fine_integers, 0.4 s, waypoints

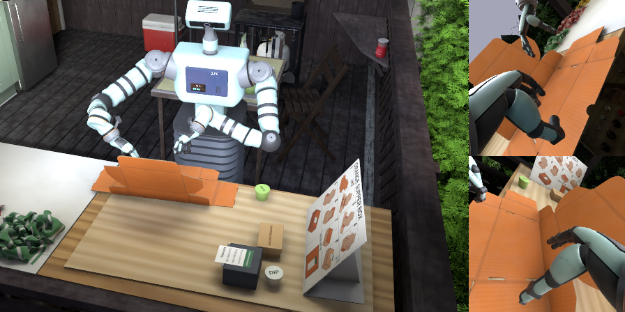R 523 -201 128, -19 15 -97, 49 87 4, 81, tips 13 -11 103, 18 89 104, 3 90 105. L 372 -47 77, 28 -14 -95, -84 45 -31, 25, tips 13 -13 90, 13 -66 91, 5 -37 63. Base. Camera 2054 421 1263, -82 -12 -56, -17 99 4
52291,-20147,12840,-7305,-28258,-1439,8060,1259,-1066,10319,1777,8906,10425,343,8972,10524,37236,-4663,7656,-15148,25238,-4006,2549,1333,-1295,9048,1335,-6551,9142,493,-3658,6288,0,0,0

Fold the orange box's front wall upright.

53320,-16819,10943,-2706,-30494,-470,8060,1243,-983,10334,1784,8895,10429,337,8960,10529,36698,-4563,6257,-15491,24938,-4159,2593,1330,-1256,8999,1340,-6626,9132,493,-3661,6316,4,1,2
